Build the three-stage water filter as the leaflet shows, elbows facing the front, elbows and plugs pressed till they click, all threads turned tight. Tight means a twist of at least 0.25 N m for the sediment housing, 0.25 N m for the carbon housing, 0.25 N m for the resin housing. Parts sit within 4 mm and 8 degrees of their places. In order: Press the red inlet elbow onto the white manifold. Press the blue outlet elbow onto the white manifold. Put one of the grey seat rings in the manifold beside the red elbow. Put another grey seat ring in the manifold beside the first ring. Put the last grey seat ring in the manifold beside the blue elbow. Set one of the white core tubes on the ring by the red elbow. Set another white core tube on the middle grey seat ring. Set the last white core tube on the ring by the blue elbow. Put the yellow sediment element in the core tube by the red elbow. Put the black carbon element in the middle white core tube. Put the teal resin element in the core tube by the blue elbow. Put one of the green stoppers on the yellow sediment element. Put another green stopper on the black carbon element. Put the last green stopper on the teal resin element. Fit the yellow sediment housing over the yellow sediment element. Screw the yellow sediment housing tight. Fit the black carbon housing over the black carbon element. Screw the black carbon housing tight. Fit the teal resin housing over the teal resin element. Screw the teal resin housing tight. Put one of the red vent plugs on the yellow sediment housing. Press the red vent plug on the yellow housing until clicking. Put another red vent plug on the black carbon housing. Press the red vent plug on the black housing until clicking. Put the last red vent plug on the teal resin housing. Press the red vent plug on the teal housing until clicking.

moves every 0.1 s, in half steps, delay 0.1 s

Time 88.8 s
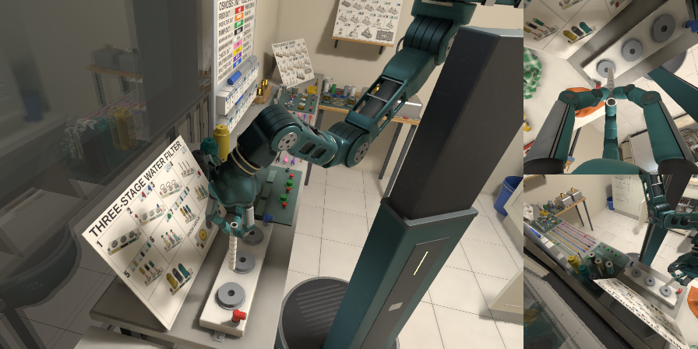C535 R496620366501600500597499522008t500489650i511506650m489507650e558586412

R501556480i457476448m544476448
R499542494498498502500i457477448m544476448
R500522500t500535470i457477448m544477448
Ri457477448m544477448
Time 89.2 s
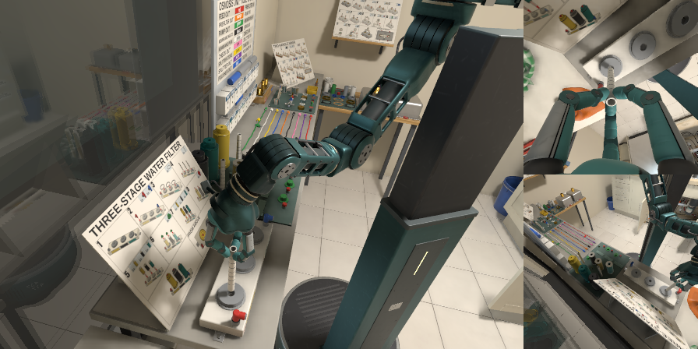C535 R496630362501600500597499525008t500489650i511506650m489507650e560587410

R500498500i457477448m544477448
Ri457477448m544477448
Ri457477448m544477448
R500504500i457477448m544477448
R500510502i457477448m544477448
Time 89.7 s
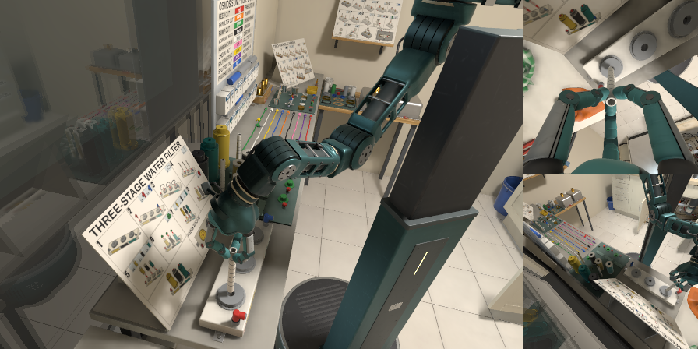C535 R496631362500600500597500525008t500489650i511506650m489507650e560587411

R500516502i457477448m544477448
R500516500i456477448m544477448
R500518500i456477448m544477448
R500518500i456477448m544477448
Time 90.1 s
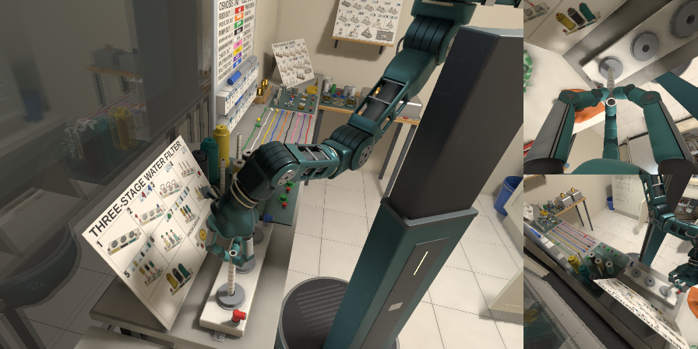C535 R496634362500600500597500525008t500489650i511506650m489507650e560588411

R500518500i456477448m544477448
R500516500i456477448m544477448
Ri456477448m544477448
Ri456477448m544477448
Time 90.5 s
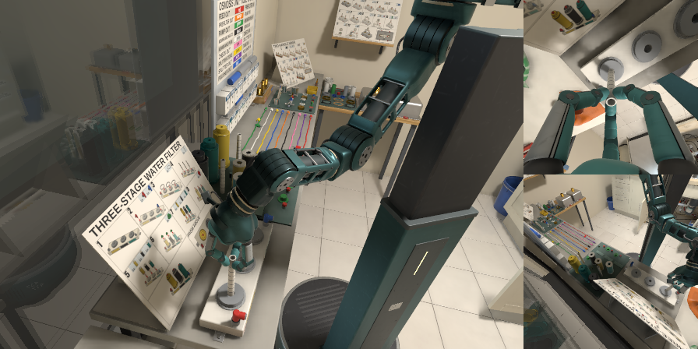C535 R496637362500600500597500525008t500489650i511506650m489507650e561588411

Ri456477448m544477448
Ri456477448m544477448
Rt500528480i463481464m538481464
Rt500511494i484492491m516492491
Rt500499500i500500501m500500501
Rt500499500i501500500m499500500
Rt500499499i501501499m499501499
Rt500499499i501501499m499501499
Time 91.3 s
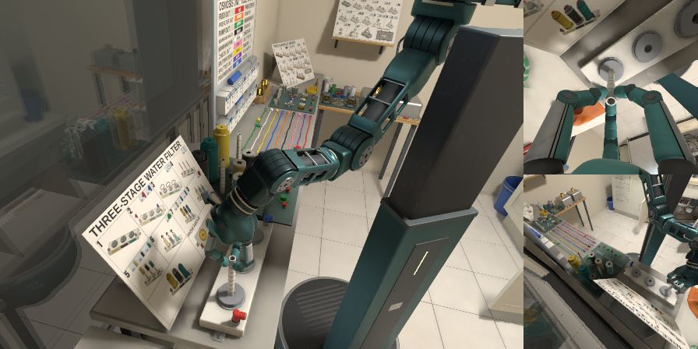C535 R496637362500600500597500525012t500486651i513507651m487508651e561588411

R500502500t500495500i504502500m496502500
Rt500492501i507504501m494504501
Rt500493502i506504502m494503502
hold
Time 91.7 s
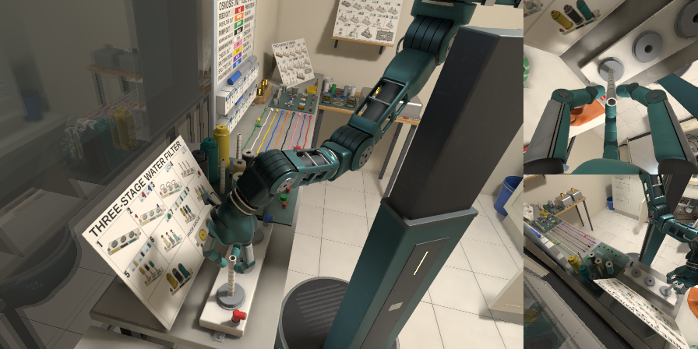C535 R496637362500600500597500525024t500480651i517510651m482510651e561588411

R500496500t500498501
R500480500
R501460504
R499444522500504500500
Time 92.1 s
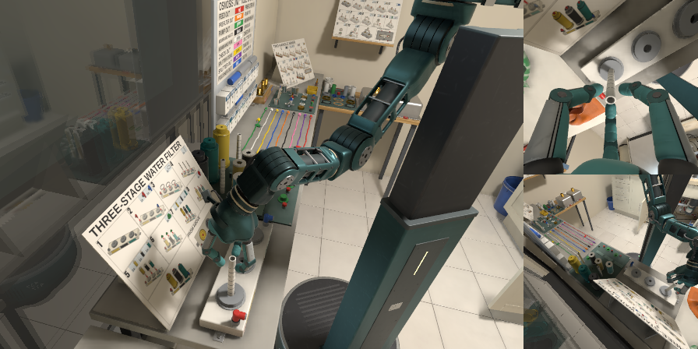C535 R496635362500600500597500525029t500477652i520511652m480512652e561588411

R498438547500508500500
R498448577500512500500
R497464599500516498500
R495480614502520498500
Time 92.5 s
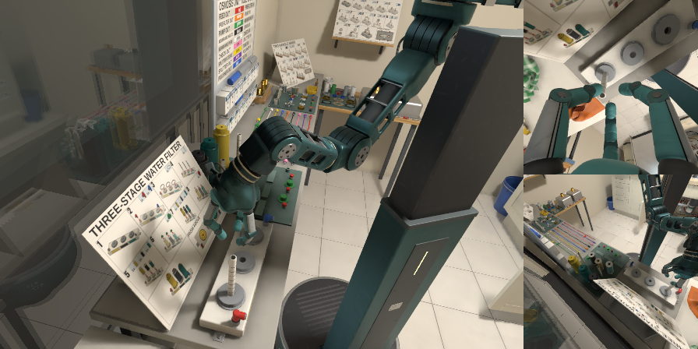C535 R496624373500600499598501519030t500477652i520511652m480512652e560590415

R496486616502522500500
R496492616502522500500
R496496616502522500500
R496498616502524498500
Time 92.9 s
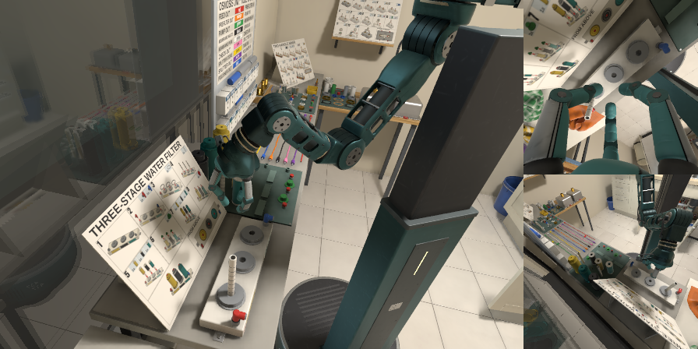C535 R495621396500600499600500504030t500477652i520512652m480512652e561597425

R496500616502526498500
R496500616500526500500
R496500616500526500500
R496500616502526500500
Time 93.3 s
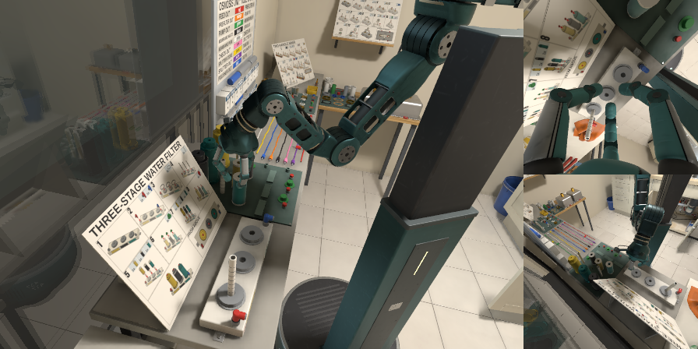C535 R494621417500600499599500488030t500477652i520512652m480512652e561601436

R496500616502528500500
R496500616502528500500
R496500616502528500500
R496500616502528500500
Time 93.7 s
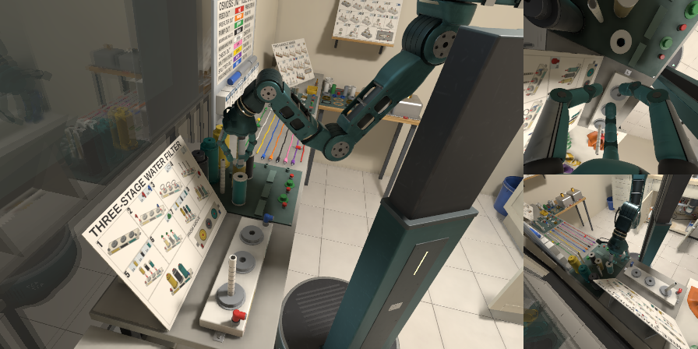C535 R493621444500600500594500467030t500477652i520512652m480512652e561603446

R496500616500528500500
R496500616500528500500
R496500616502528500500
R496502616502528500500
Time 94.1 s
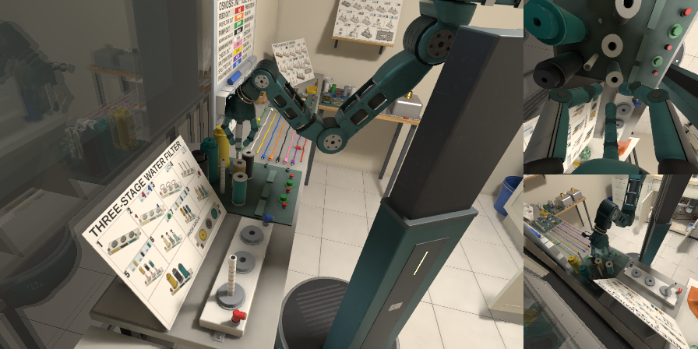C535 R492621468500600499586499449030t500477652i520512652m480512652e560603456

R493502614502528502500
R495506614500526502500
R496508616500526500500
R496516616502524500500
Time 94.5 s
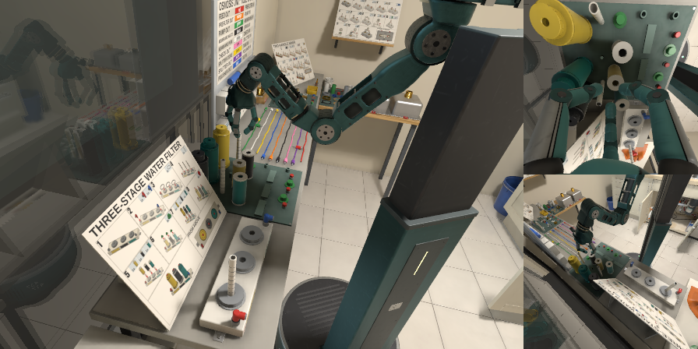C535 R491622491500600499575500433030t500477652i520512652m480512652e558601466

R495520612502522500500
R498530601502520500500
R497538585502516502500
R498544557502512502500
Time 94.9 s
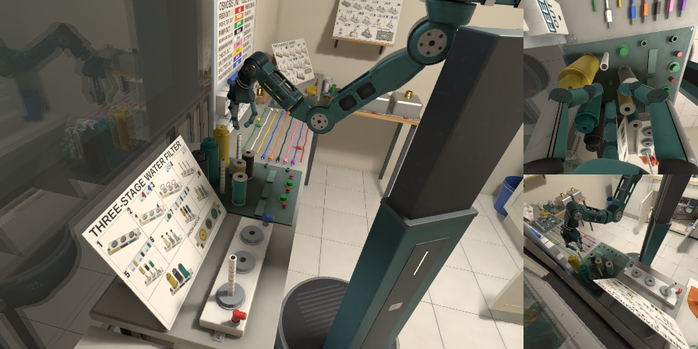C535 R490627513501600500563499423030t500477652i520512652m480512652e556597476

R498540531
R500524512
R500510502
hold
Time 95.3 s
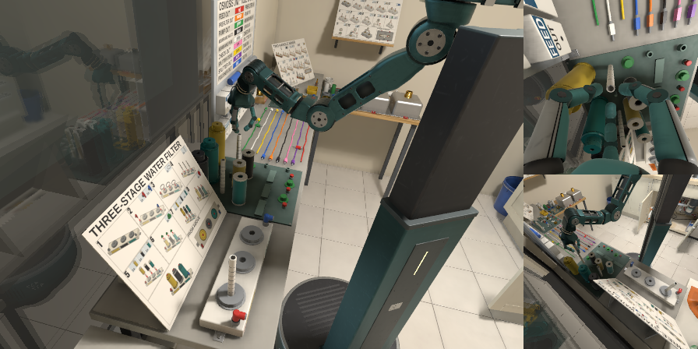C535 R490634520500600500560500420030t500477652i520512652m480512652e557597479

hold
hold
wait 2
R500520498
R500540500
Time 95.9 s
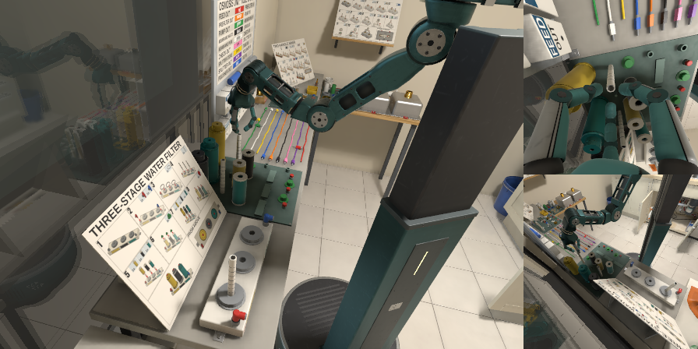C535 R490634519500600500560500420030t500477652i520512652m480512652e557597479

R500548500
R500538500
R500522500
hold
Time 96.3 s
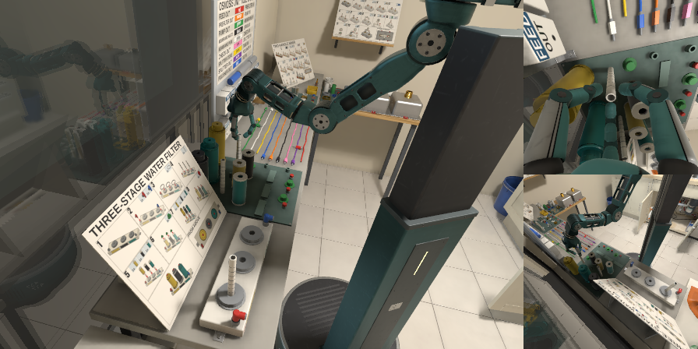C535 R490642519500600500560500420030t500477652i520512652m480512652e559598478

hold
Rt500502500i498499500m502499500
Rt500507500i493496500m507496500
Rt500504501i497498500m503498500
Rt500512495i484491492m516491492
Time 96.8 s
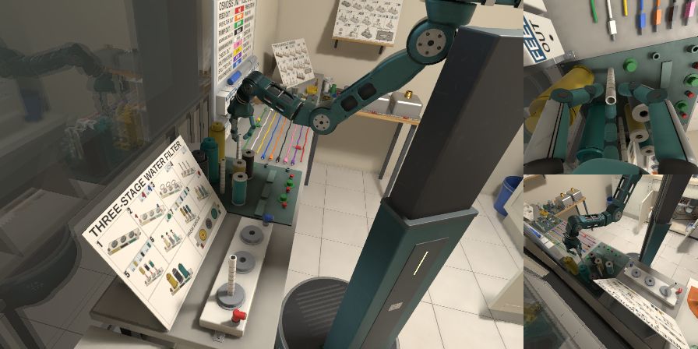C535 R490643519500600500560500420025t500479652i518511652m482511652e559599478

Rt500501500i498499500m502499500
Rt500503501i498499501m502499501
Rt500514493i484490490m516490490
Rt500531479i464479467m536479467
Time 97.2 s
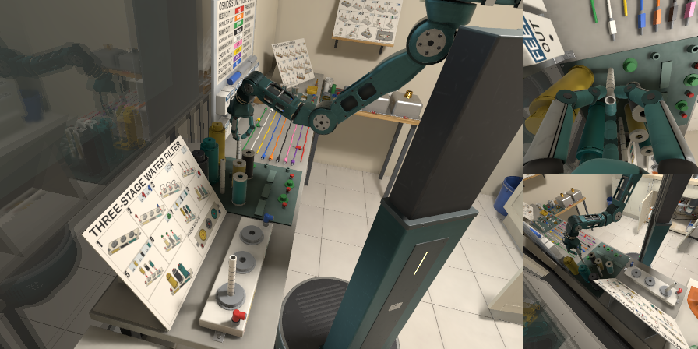C535 R490643519500600500560500420014t500484652i513508652m487508652e559599478

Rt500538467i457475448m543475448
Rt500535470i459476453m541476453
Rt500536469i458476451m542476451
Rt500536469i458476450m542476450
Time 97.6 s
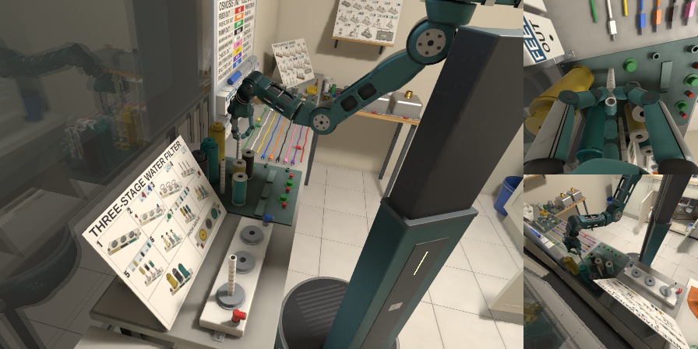C535 R490643519500600500560500420008t500488650i511506650m489506650e559599478

Ri458476449
R500498500
R500484500
R500466500
R500446498
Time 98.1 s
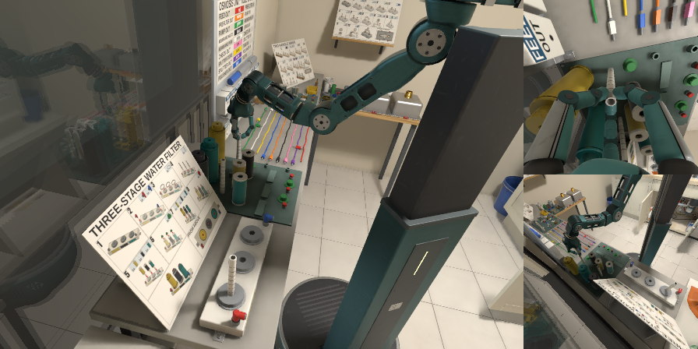C535 R490642519500600500560500420008t500488650i511506650m489506650e559598478

R501430492
R501414480498496500500
R503406463498494500500
R506412441500490500500
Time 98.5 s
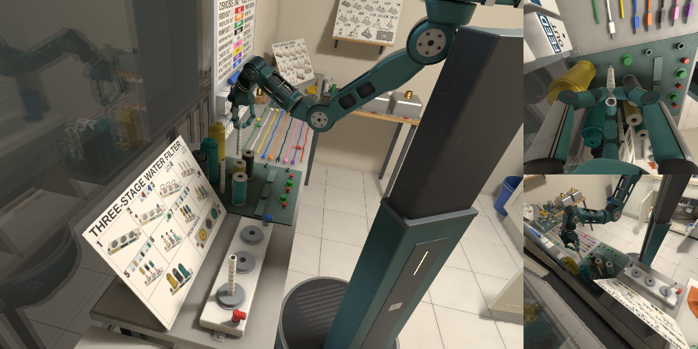C535 R490628517500600500561500421008t500488650i511506650m489506650e556596478

R508426422500486498500
R509446406500482498500
R508460398500480498500
R509476392500476498500
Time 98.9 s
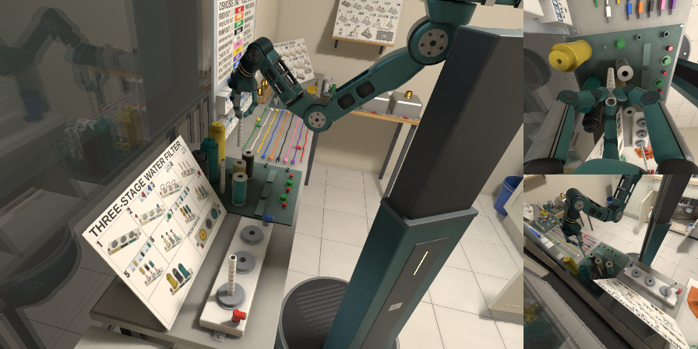C535 R491613503499600500568501427008t500488650i511506650m489506650e553595473

R509486390500476498500
R511496387500474498500
R511502389498474500500
R511506389498474500500
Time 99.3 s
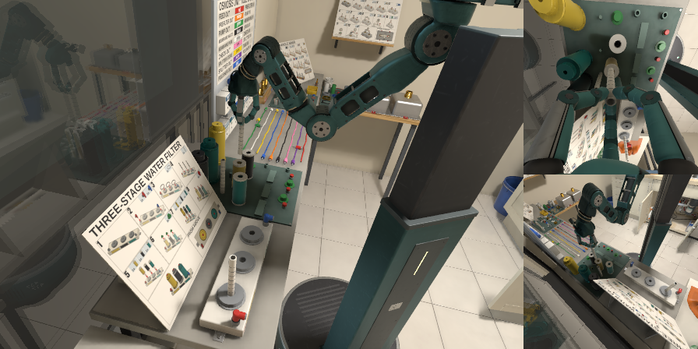C535 R493609480500600501580501439008t500488650i511506650m489506650e554598463

R511508389498474500500i457476449m543476449
R509510390500472498500
R509510390500472498500
R509510390500472500500
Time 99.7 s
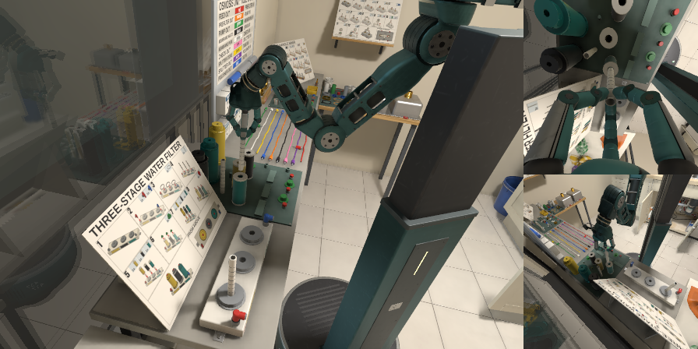C535 R495610461499600501588501453008t500488650i511506650m489506650e557601452

R509510390498472500500
R509510390498472500500
R511510389498472500500
R511514389500474500500
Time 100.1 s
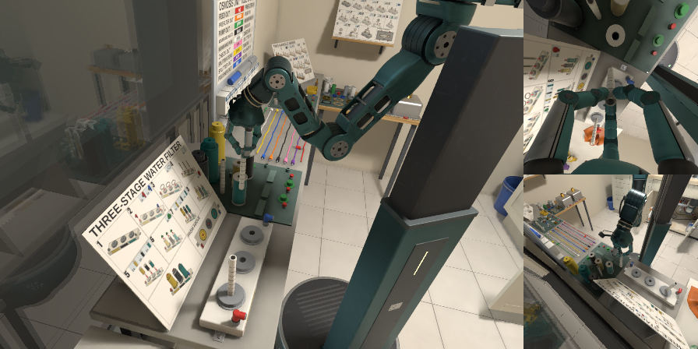C535 R497613435500600501597500474008t500488650i511506650m489506650e560602442

R509516392500474500500
R509518390500474500500
R509520392498474500500
R510528394498476500500
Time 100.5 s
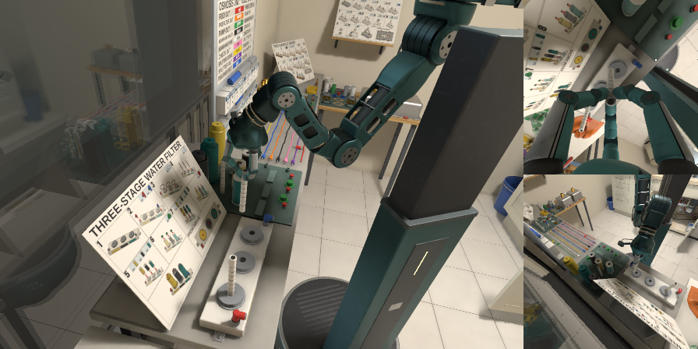C535 R499616413500600501600500493008t500488650i511506650m489506650e562601433

R509536400498478500500
R509544416500482500500
R505548437500486500500
R503544465
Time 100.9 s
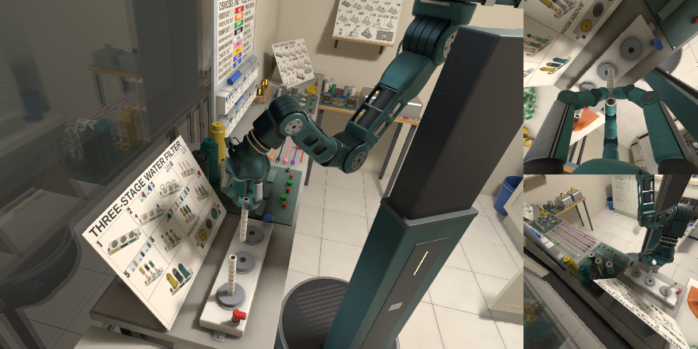C535 R501623392500600501600500509008t500488650i511506650m489506650e565600425

R502536486498498500500
R500520498
R500508502
hold
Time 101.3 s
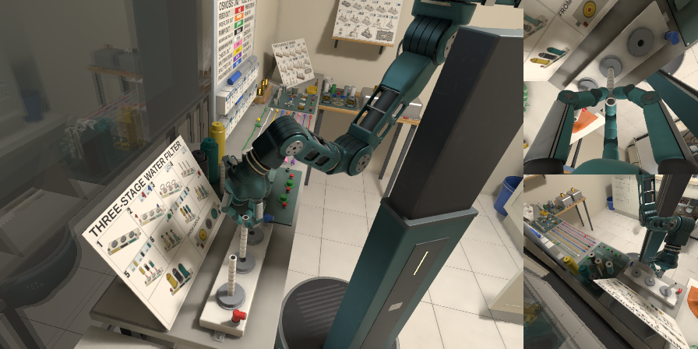C535 R502631387500600501599500512008t500488650i511506650m489506650e567601425

hold
R500504500
R502510500i457477449m543477449
R502514500i457477449m543477449
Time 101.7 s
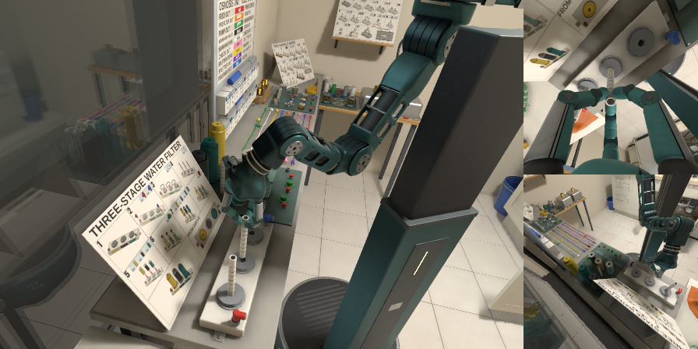C535 R502631387500600501599500512008t500488650i511506650m489506650e567601425

R502516500i457477449m543477449
R500516500i457477449m543477449
R500518500i457477449m543477449
R500516500i457477449m543477449
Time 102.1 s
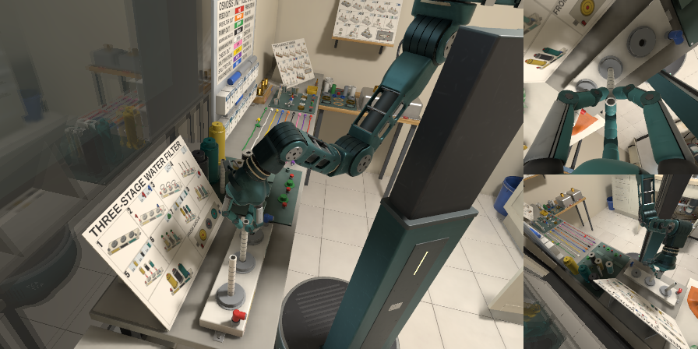C535 R502634387500600501599500512008t500488650i511506650m489506650e568602426

R500516500i457477449m543477449
R500510500i457477449m543477449
Ri457477449m543477449
Ri457477449m543477449
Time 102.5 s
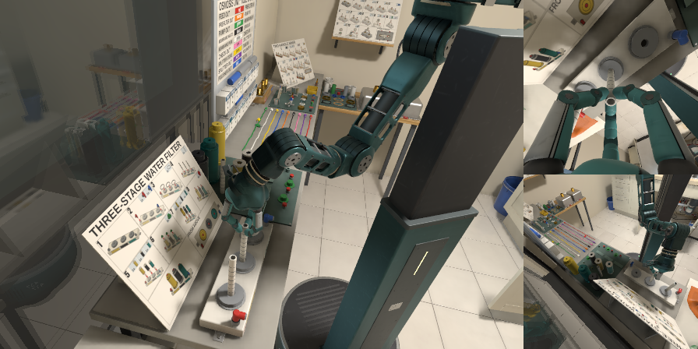C535 R502637387500600501599500512008t500488650i511506650m489506650e569602426

Rt500536470i457477449m543477449
Rt500529479i463481465m537480465
Rt500511494i485492491m515492491
Rt500499500i500500501m500500501
Rt500499500i501500500m499500500
Rt500499499i501501499m499501499
Rt500499499i501501499m499501499
Rt500495500i505503500m496503500
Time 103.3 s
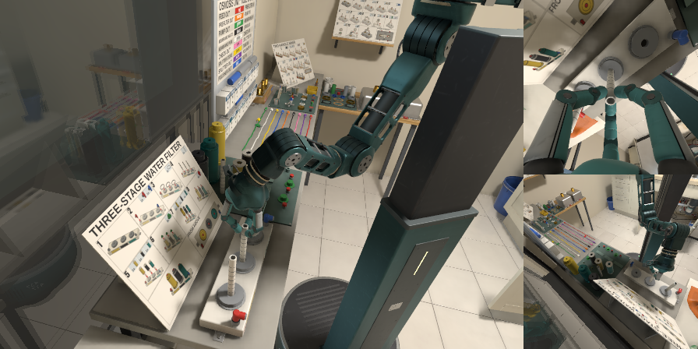C535 R502637387500600501599500512013t500485650i513507651m487507651e569602426

Rt500492501i507504501m493504501
Rt500493502i506504502m494504502
hold
R500496500i502501501
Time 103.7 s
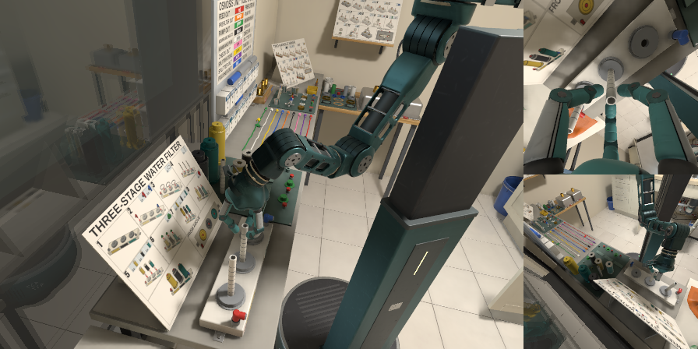C535 R502637387500600501599500512027t500478651i519511651m481511651e569602426

R500480500t500499501
R499460504
R495444521500504500500
R490438542500508500500t500501500
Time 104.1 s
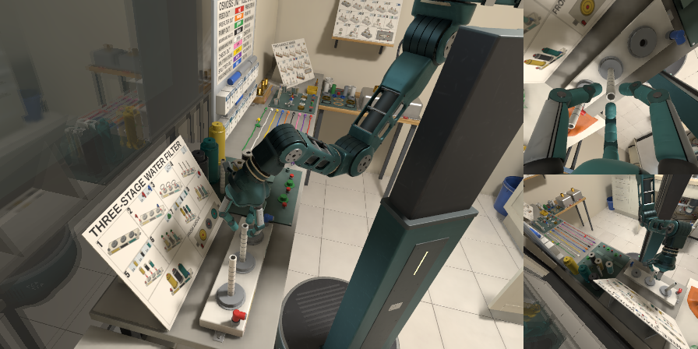C535 R502633388500600501599500512030t500476652i520512652m480512652e568602426

R479446571500516500500
R473464597500522500500
R471480611500526500500
R471488613500526500500
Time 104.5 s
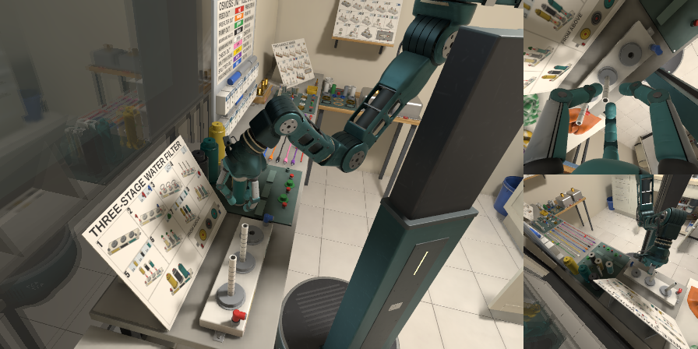C535 R498623400499600500600501502030t500477652i520512652m480512652e564601429

R471492613500526500500
R469496613500526500500
R469500611500526500500
R468502609502526500500
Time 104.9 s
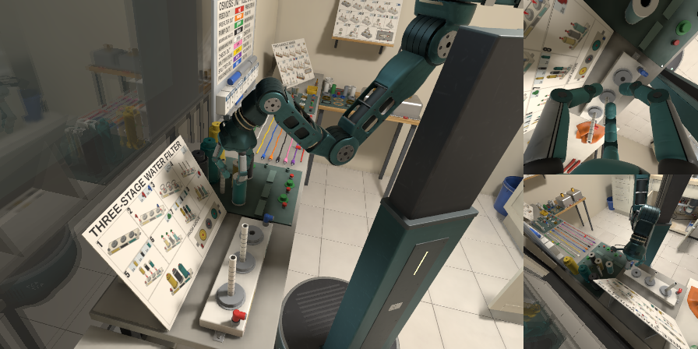C535 R492621424500600500599500483030t500477652i520512652m480512652e560601439

R469504611502526500500
R469508611500526500500
R471514611500524500500
R472522609500524500500
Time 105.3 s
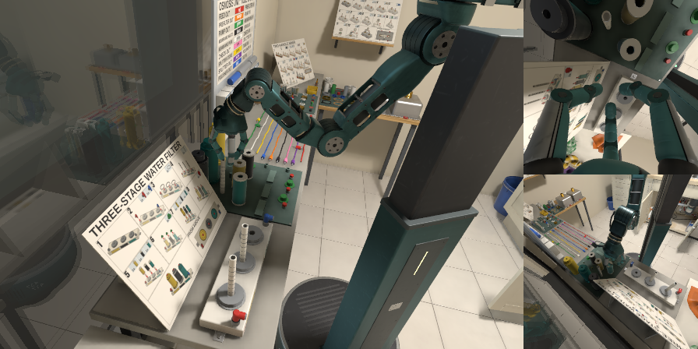C535 R485622446500600500594500465030t500477652i520512652m480512652e557600448

R475532598502522500500
R477540584502518502500
R485544554502510502500
R492542529500506502500
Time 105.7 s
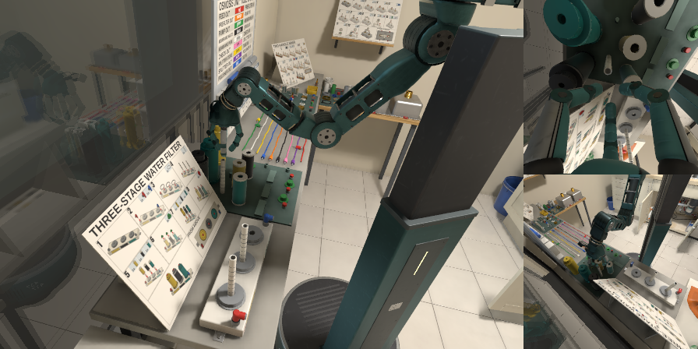C535 R480628467500600500587500452030t500477652i520512652m480512652e555599457

R499526508
R500510502
hold
hold
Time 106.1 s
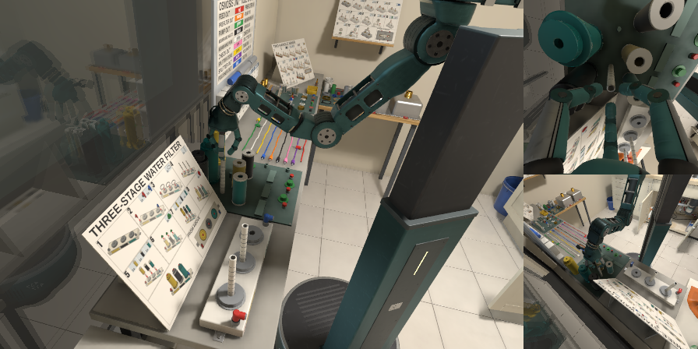C535 R479634470500600500586500449030t500477652i520512652m480512652e556600458

R500518500
R500538500
R500546500
R500538500
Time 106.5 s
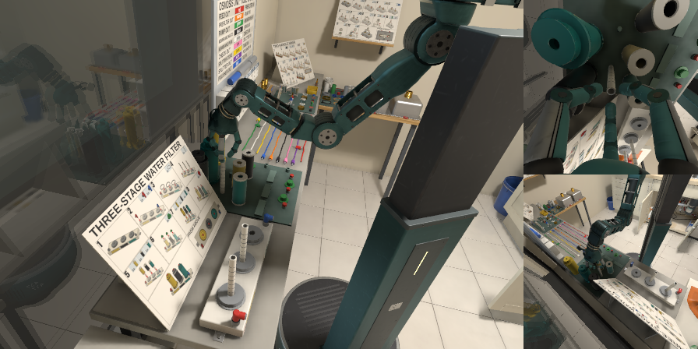C535 R479638471500600500586500449030t500477652i520512652m480512652e557601458

R502522500500500500500
R502508500
hold
Rt500503500i498499500m502499500
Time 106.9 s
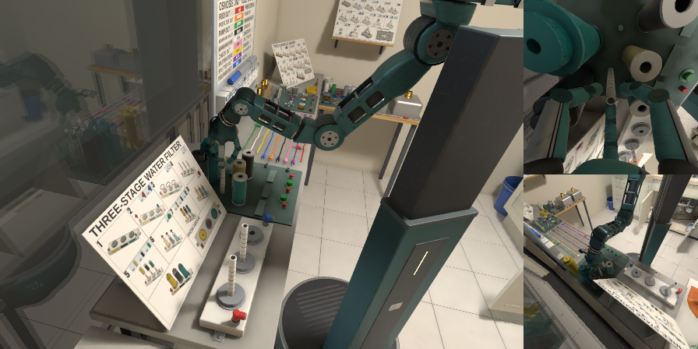C535 R479643470500600500586500449030t500477652i520512652m480512652e558602458

Rt500508500i493496500m507496500
Rt500504500i497498500m503498500
R500500500t500512494i484491492m516491492
Rt500502500i499499500m501499500
Rt500502501i498499501m502499501
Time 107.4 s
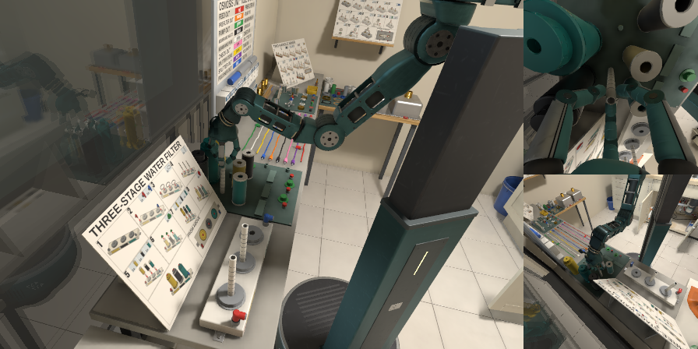C535 R479643470500600500586500449016t500484651i514508651m486508651e558602458

Rt500513494i484491490m516491490
Rt500529479i464479467m536479467
Rt500538466i457475448m543475447
Rt500536468i458476450m542476450
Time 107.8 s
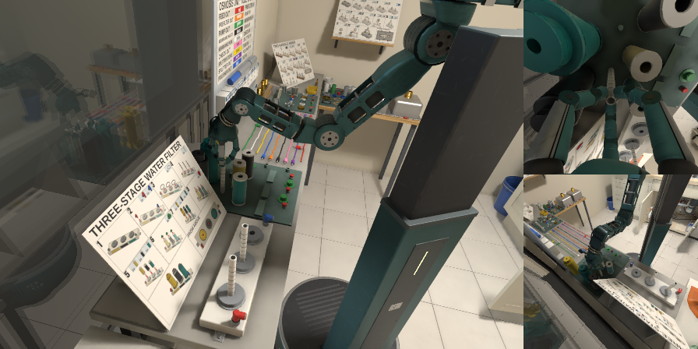C535 R479643470500600500586500449009t500487651i511507650m489506650e558602458

Rt500536469
Ri458476451
hold
R500498500
R500486500
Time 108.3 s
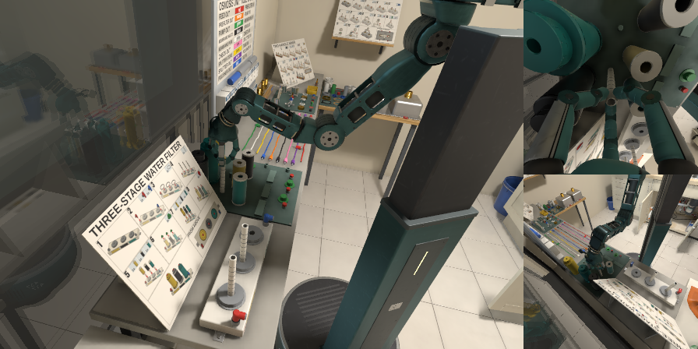C535 R479643470500600500586500449008t500489649i511506649m489506649e558602458

R500468500
R500446498
R501430496
R506416487500498500500
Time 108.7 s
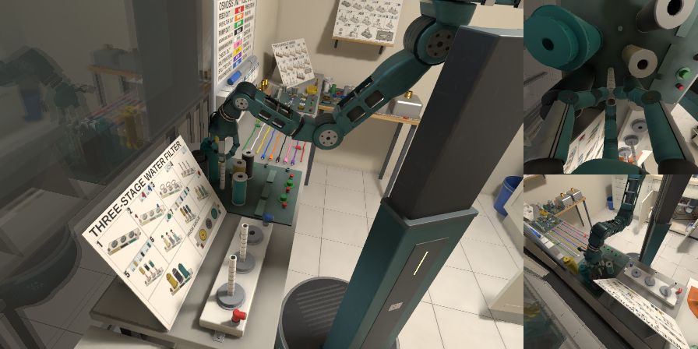C535 R479637470500600500586500449008t500489649i511506649m489506649e557601458

R511406478500496498500
R519406461500494498500
R527412446500492498500
R537432428500488498500
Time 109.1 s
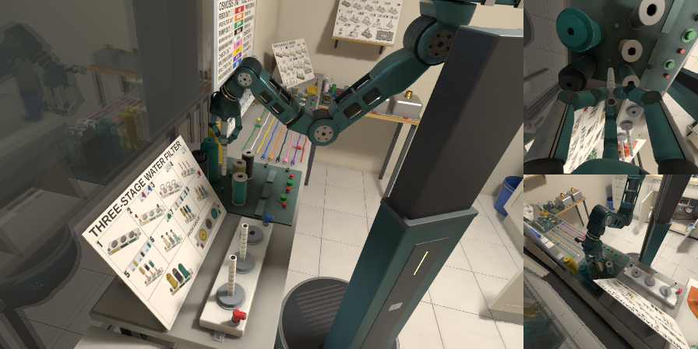C535 R481619466500600500587500451008t500489649i511506649m489506649e552597456

R541450416500486498500
R546474407500484498500
R547488403500482500500
R547502403500480498500
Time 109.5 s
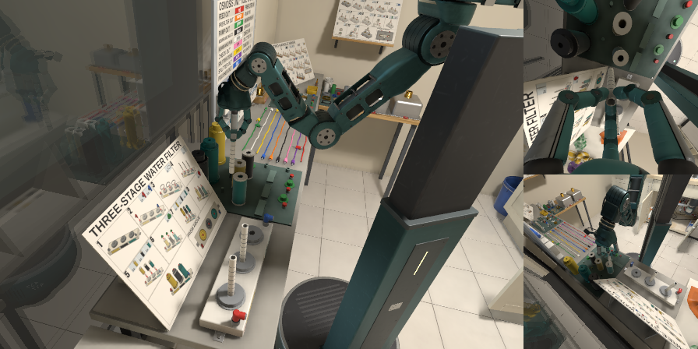C535 R489608450500600500592500460008t500489649i511506649m489506649e552596448

R547512403500480498500
R546522405500480498500
R544532407500480500500
R541548416500480500500
